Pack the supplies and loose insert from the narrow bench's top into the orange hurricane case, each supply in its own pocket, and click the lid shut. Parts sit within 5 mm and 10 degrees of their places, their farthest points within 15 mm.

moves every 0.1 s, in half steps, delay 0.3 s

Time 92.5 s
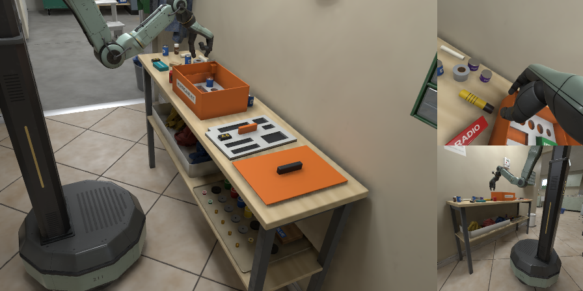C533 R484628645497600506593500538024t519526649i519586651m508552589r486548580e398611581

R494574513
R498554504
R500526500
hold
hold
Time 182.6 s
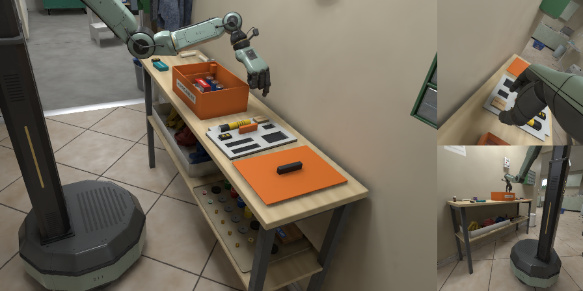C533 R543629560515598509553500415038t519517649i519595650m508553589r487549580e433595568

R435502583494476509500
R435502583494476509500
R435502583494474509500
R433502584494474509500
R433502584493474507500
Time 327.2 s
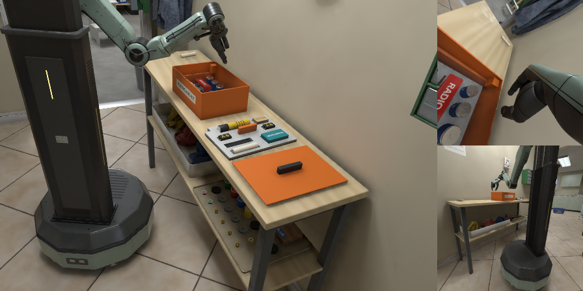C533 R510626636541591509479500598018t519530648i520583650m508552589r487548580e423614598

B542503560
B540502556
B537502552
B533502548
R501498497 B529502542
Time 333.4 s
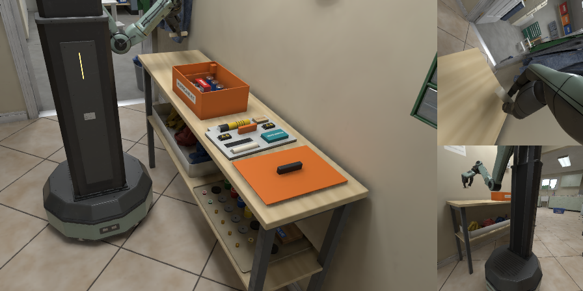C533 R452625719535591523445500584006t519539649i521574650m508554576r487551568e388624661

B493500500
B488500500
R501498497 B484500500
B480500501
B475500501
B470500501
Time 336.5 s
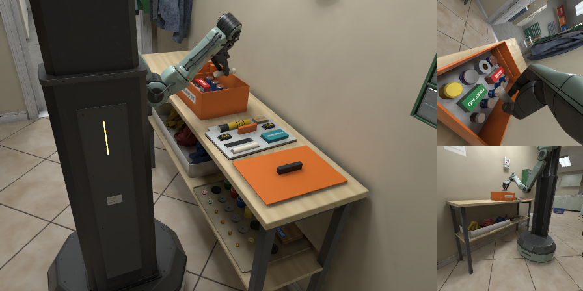C533 R512625584535591523445500584006t519539649i521574650m508554576r487551568e448624526

B454500500
B457500499
B461500499
B465500500
B469500500
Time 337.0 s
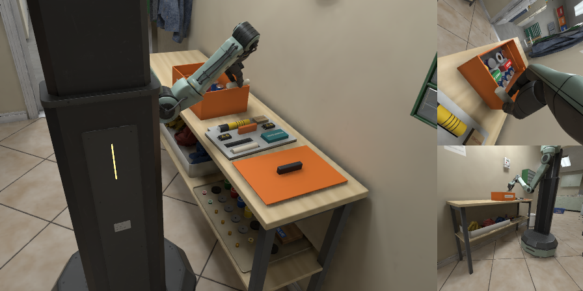C533 R524625557535591523445500584006t519539649i521574650m508554576r487551568e460624499

B473500500
B477500500
B482500500
B487500500
B491500500
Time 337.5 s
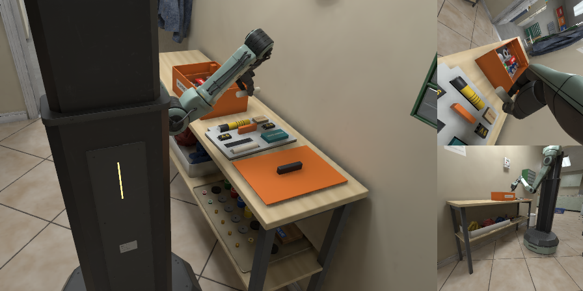C533 R532625540535591523446500584006t519539649i521574650m508554576r487551568e468624482

hold
hold
hold
hold
hold
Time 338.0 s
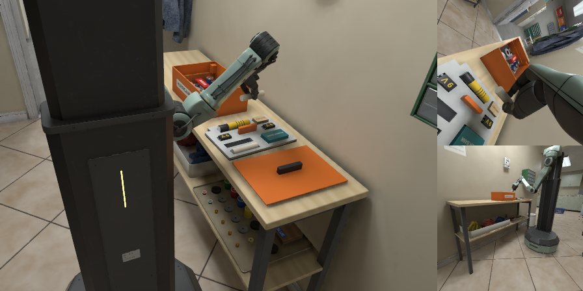C533 R534625534535591523445500584006t519539649i521574650m508554576r487551568e471624476

hold
R500496500
R500484500e500486500
R500472500e499470498
R500460500e500460500
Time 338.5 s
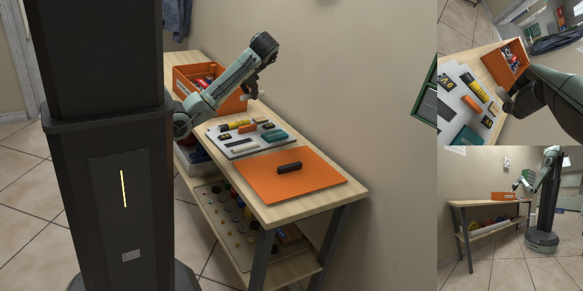C533 R534625534535591523446500584006t519539649i521574650m508554576r487551568e470624476

R497452499e503458501
R498448501e506456501
R500456500e503458501
R500462500e500460500
R499462498e499460498
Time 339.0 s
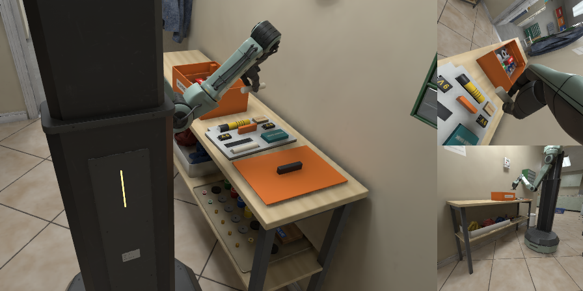C533 R534616534536591523446500584006t519539649i521574650m508554576r487551568e471616476

R500460500e500460500
R500460500e500460500
R500460500e500460500
R500460500e500460500
R500460500e500460500
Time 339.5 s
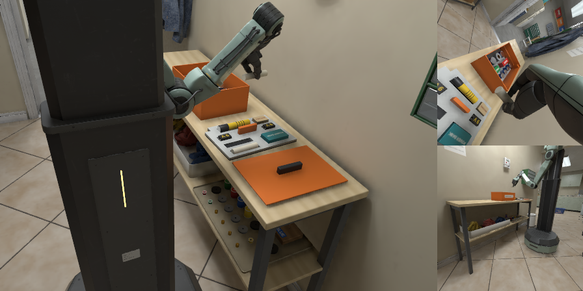C533 R534604534536591523446500584006t519539649i521574650m508554576r487551568e471604476

R499460498e500460500
R499462498e499462498
R500466500e497462499
R498474501e493466497
R498488501e494480499
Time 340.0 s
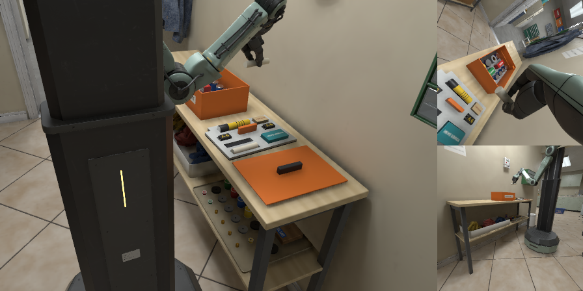C533 R534593534536591523446500584006t519539649i521574650m508554576r487551568e471593476

hold
R500498500
hold
hold
R495528484
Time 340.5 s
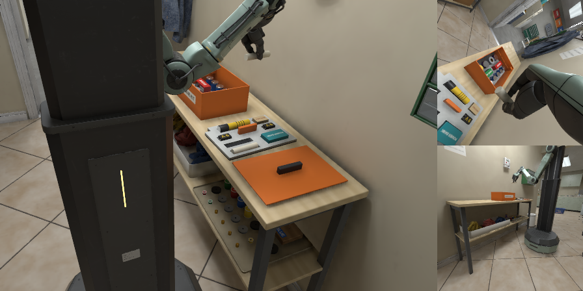C533 R534588534535591523445500584006t519539649i521574650m508554576r487551568e470586476

R489558469498502501500
R483578459498504504500
R481584453498504504500
R481588453498504504500
R482590454498504504500
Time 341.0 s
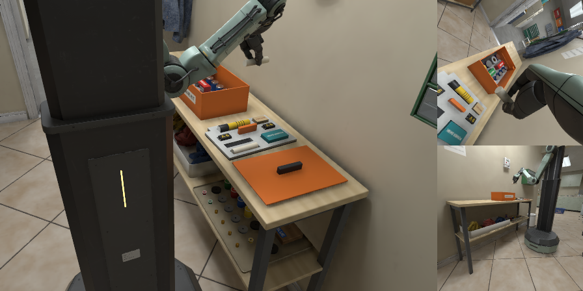C533 R533594531535591522446500584006t519539649i521574650m508554576r487551568e466589474

R482592457498504504500
R483592459497504502500
R485594462497504502500
R487594465
R489594472498502501500
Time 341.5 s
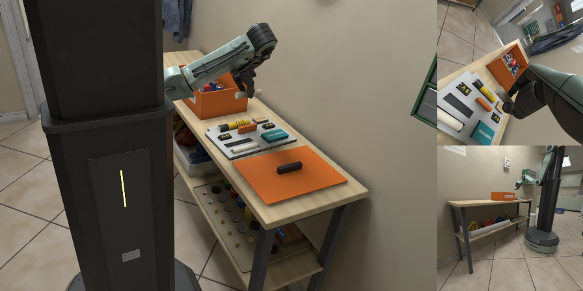C533 R528619518532593520449499586006t519539649i521574650m508554576r487551568e451595466

R490594478498502501500
R495580484498502501500
R497562492
R498532497
hold
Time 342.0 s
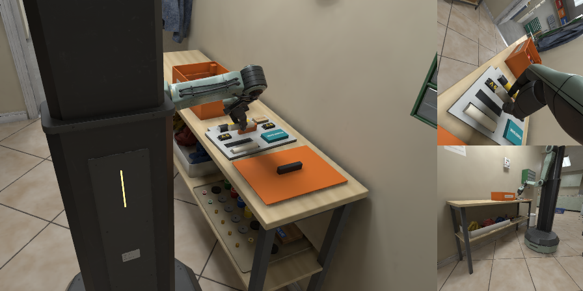C533 R524646509531593518451500587006t519539649i521574650m508554576r487551568e441598463

hold
hold
hold
R501500502
R500504500
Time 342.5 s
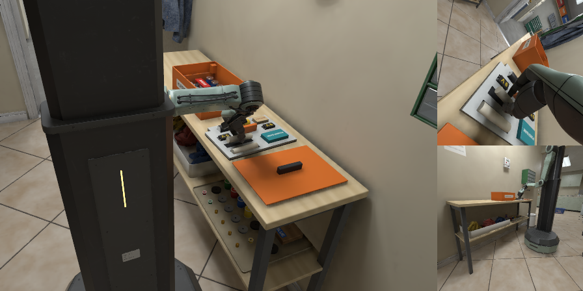C533 R524654508531594517452500588006t519539649i521574650m508554576r487551568e440598462

R499508498
R497510499
R500510500
R504506502
R508502505
R508500505
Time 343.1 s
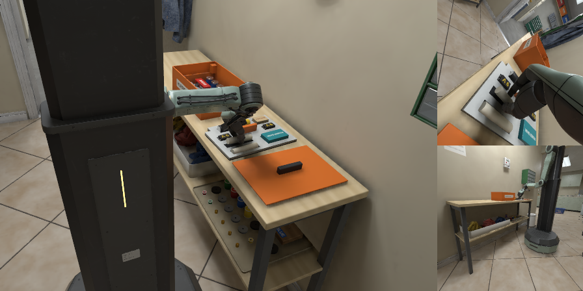C533 R524656508531594517452500588006t519539649i521574650m508554576r487551568e440598462

R503500501503500491500
R497500499507502486500
R493500497506502491500
R495500496
hold
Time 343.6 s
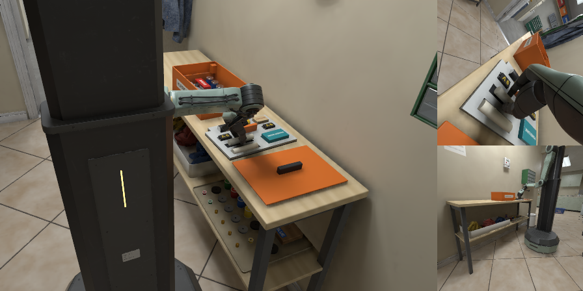C533 R525657509533593518452500588006t519539649i521574650m508554576r487551568e440598462

hold
hold
hold
hold
R500500500t501510497i501491497
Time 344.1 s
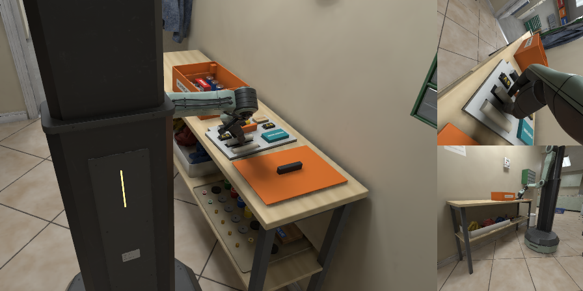C533 R525657508537591520452500588006t520539649i521574650m508554576r487551568e437599462

Rt500503499i500497499
Rt500499500i500501500
R500498500
hold
Rt501500500
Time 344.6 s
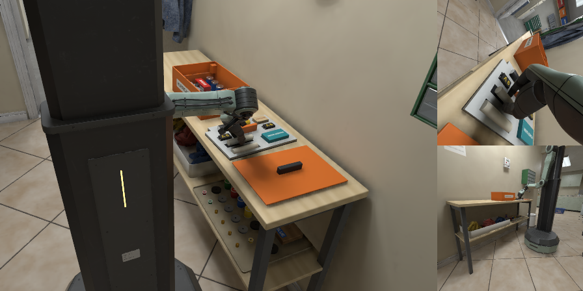C533 R525657508537591520452500588007t519538649i521574650m508554576r487551568e437599462

Rt500497500i499502500
Rt500495500i499505500
hold
Rt500498500i500502500m500498504r500498504
R498494501m500499504r500497507
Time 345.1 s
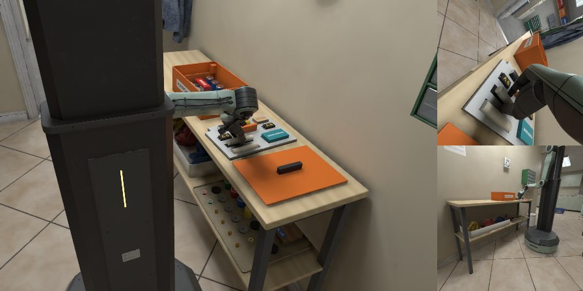C533 R525657508537591520452500588010t520535649i521576650m508554576r487551568e437599462

R500468500m500499509r500497508
R500442500m500501506r500499507
R500424500m500500504r500500505
R500418500m500500503
R500418500r500500502
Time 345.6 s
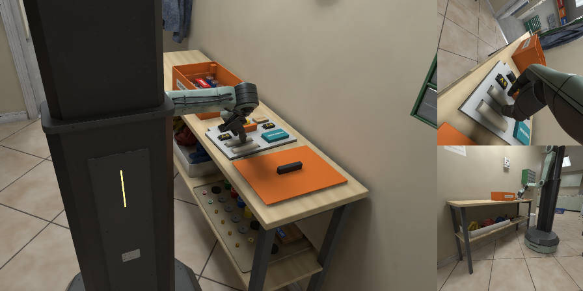C533 R525652509537591520452500588014t519532649i520580650m508552582r487548575e437599462

R500422500m499500503
R500436500m499500503
R500456500
R502478499m500500502
hold
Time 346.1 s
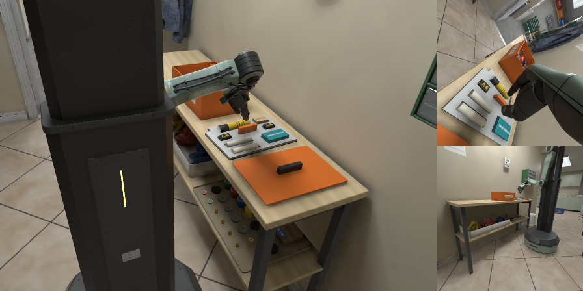C533 R524630508537590520453500588014t519532649i521580650m508552587r487548580e439598462

R501500502
hold
hold
hold
Rt500499501i500503501m500500502
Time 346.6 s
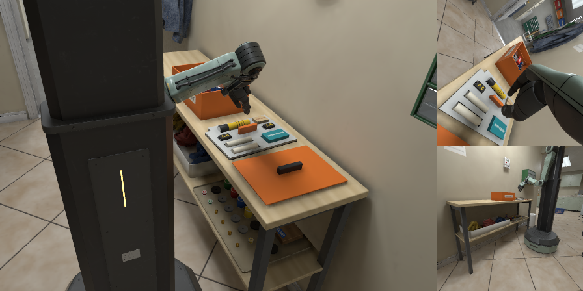C533 R525626509537591520452500588014t519532649i521580650m508552589r487548580e441598462

Rt500488502i500514502m499499514
Rt500472502i501529502m498515540
Rt500461499i505533500m498552555
Rt501469498i507528498m499566544
Rt500479496i507519496m502553520
Ri506510498m503530503
Rm502514500
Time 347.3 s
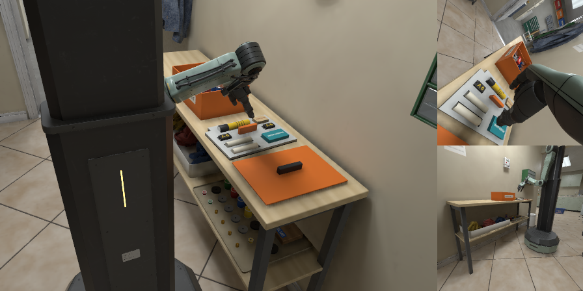C533 R525626509537591520452500588076t519501651i523612652m506580641r487548580e441598462

hold
Rm500503500
hold
R506506513497498499500t500508501i500494501m500496500
R519518537493498500500t500511501i500490501m500493500
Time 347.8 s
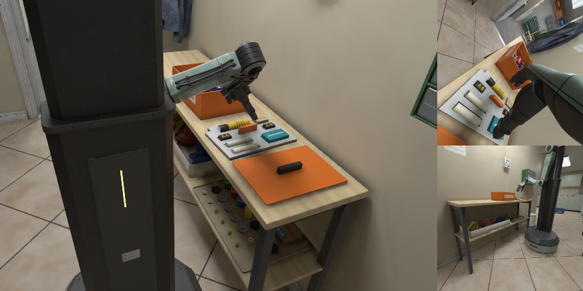C533 R525626509537591520452500588115t519487647i531625649m508626650r487548580e441598462

R531528559487500501500t500513501i500488501m500490500
R537534571484500501500t500512500i500489500m500489500
R535544568487500501500t500511500i500489500m500489500
R527556556491500501500t500511500i500489500m500489500
R517558537494500499500t500511500i500489500m500489500
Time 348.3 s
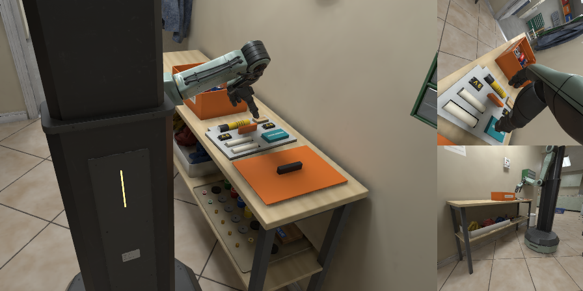C533 R530630518536592514452506587097t519499649i531614650m508618650r487548580e446597465

R509552518497500499500t500512500i500489500m500489500
R504536507t500510500i500489500m500489500
R501516502t500510500i500489500m500489500
Rt500509500i500489500m500489500
Rt500509500i500489500m500489500
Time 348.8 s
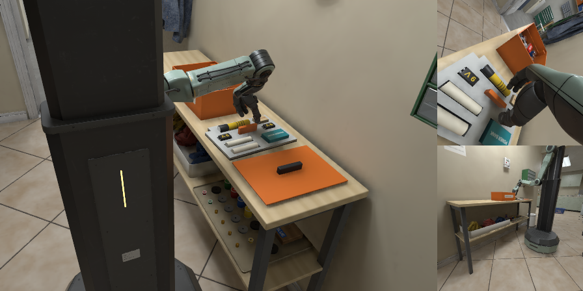C533 R535645528535593506452512587063t519516649i531596650m508600650r487548580e454594471

Rt500509500i500494500m500489500
Rt500508500i500494500m500493500
Rt500503500m500495500
Rt500503500m500496500
Rt500503499i500497499m500497499
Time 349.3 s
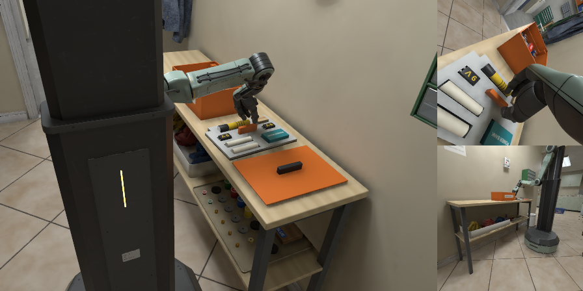C533 R535646528535593507452512587033t519530649i531581650m508583650r487548580e454594471

R500512500t500502500i500499500m500498500
R501534502
R499546503t500502500i500498500m500497500
R498540501499500498500t500503499m500498499
R499526498t501510497i499494498m500495498r500501497
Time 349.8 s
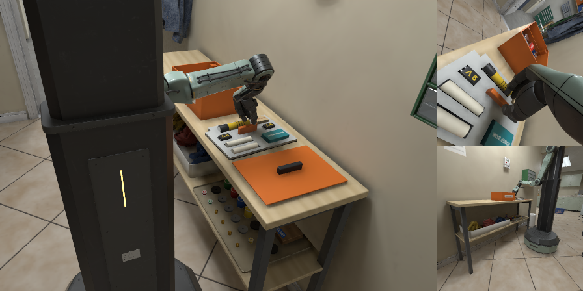C533 R536648528535593507452512587024t519534648i531577650m508578650r487548580e454594471

R499512498t500499500i500499500m500501500r500501500
R500502500t500504499i500498499m500498499r500500499
Rt501509498i500496499m500496499r500500497
Rt502519494i499492497m500491496
Rt502522492i498489497m499490496
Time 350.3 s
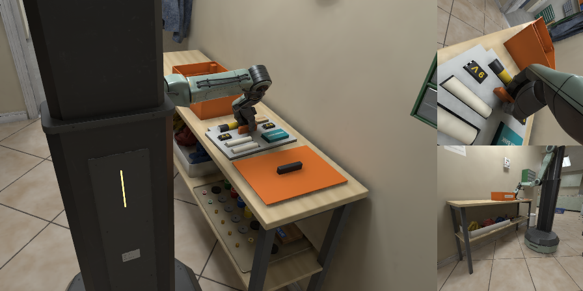C533 R535656529536593506452513587016t520539647i530573649m508575649r487549578e453594471

Rt502521492i498489496r500500497
Rt502522492i498487496m499490497r500500497
Rr500500497
Rt503523491m500490496r500501497
Ri498486496m500489496r500501497
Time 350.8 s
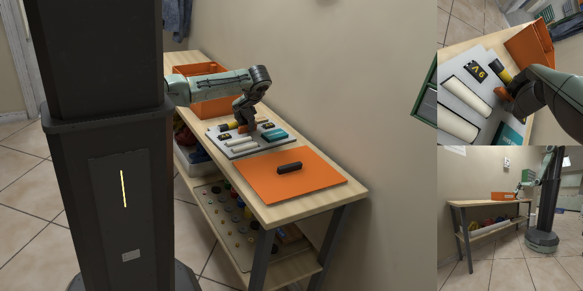C533 R535656529536593506452512587009t520544647i530572649m507571647r487549574e453594471

R500490500
R500470500i498486495r500501497
R501452502
R500448500
R497456499t501525490m499491496r500501499
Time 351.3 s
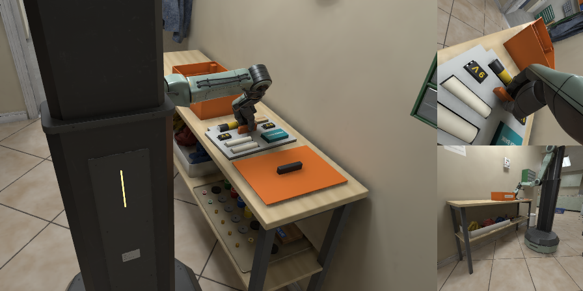C533 R535655529535593506452512587009t521543647i530571650m508570649r487550570e453594471

R499474498
hold
R500496500
hold
hold
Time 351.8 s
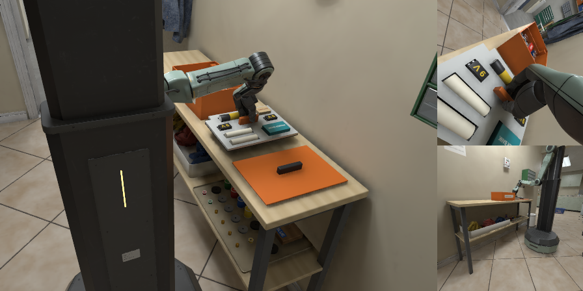C533 R535646529536593507452512587009t521542647i530571649m508569648r487552567e453594471

R497470502500502500500t500525490
R496442505
R493426512499506498500
R487424520499510498500
R482430531499514498500
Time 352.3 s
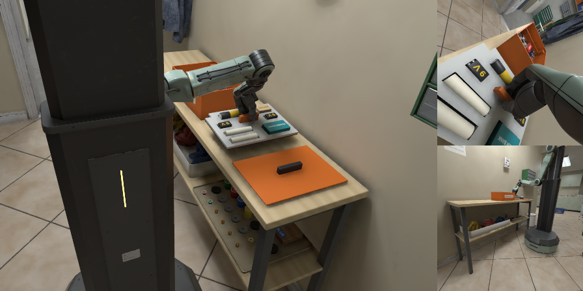C533 R535642529535593507453512587009t521542647i530571649m508569648r487552567e454594471

R481440536497520499500
R479452542498524501500
R478460547499526498500
R475468550499530498500
R473474551499534498500
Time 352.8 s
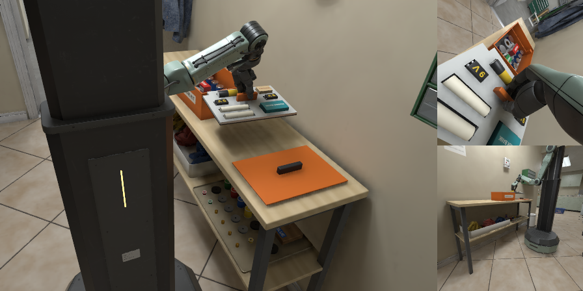C533 R532625537536593501465513593009t521542647i530571649m507569649r487552567e453594474

R475478550499536498500
R477482549499536498500t499525490
R478486547499534498500
R478490547498534501500
R477492546498534501500
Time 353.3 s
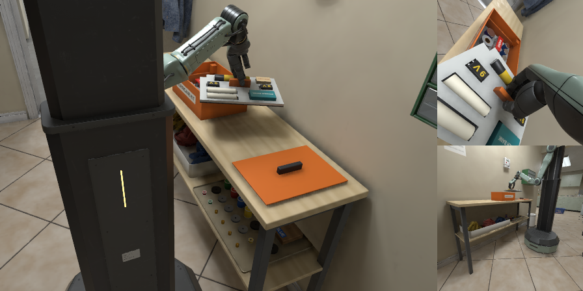C533 R525618550535593488496514599009t521542647i530571649m507569649r487552567e449594479

R479492545497534499500
R479494545497536499500
R479494545500536500500
R479496545500534500500
R480494546497534499500
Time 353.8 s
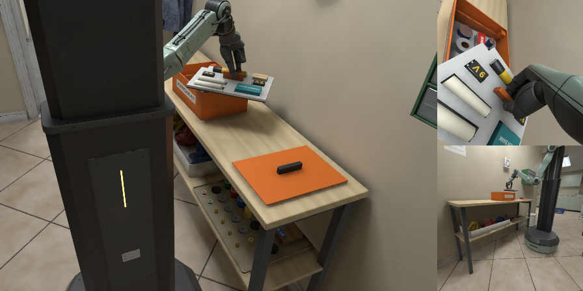C533 R520617563528593475529516594009t520542647i530571649m507569649r487552567e447593487

R477494546498534501500
R478494547498534501500
R479496545498532501500
R481496544498530501500
R481498541498526501500
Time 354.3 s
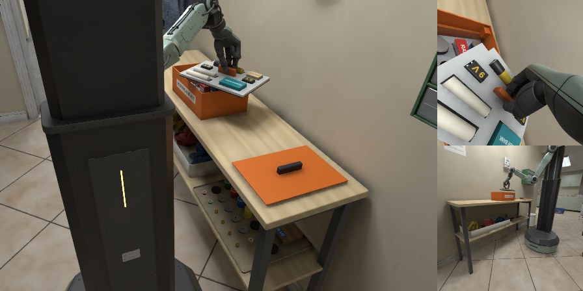C533 R514617575518593467559517579009t520542648i530571649m507569649r487552567e447589498

R483496540500524500500
R482498535498520501500
R483498533498518501500
R485500529501514502500
R487500525501512502500
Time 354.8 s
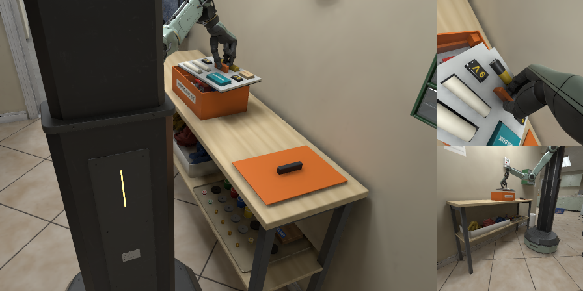C533 R509618587507592462578518560009t520542648i530571649m507569649r487552567e448582511

R491502520500510500500
R494504513500506500500
R495502508
Rt498525490i499487495
R499494498
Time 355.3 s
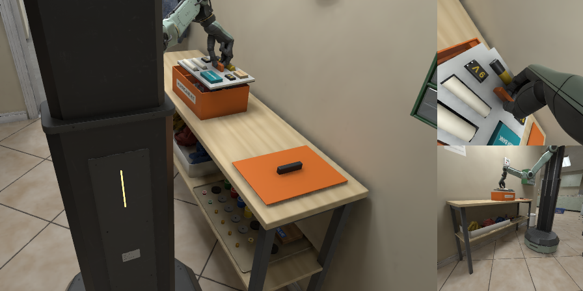C533 R505620594502592461585519550009t520542648i530571649m507569649r487552567e448577519

R499494498498500501500
R499494498
hold
hold
hold
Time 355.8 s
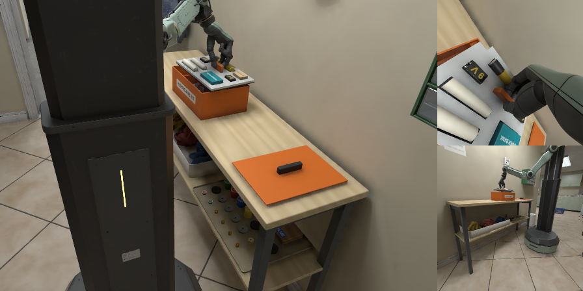C533 R505621595502592461585519549009t519542648i531570649m508570649r487552567e448576520

hold
R499492498
hold
hold
hold
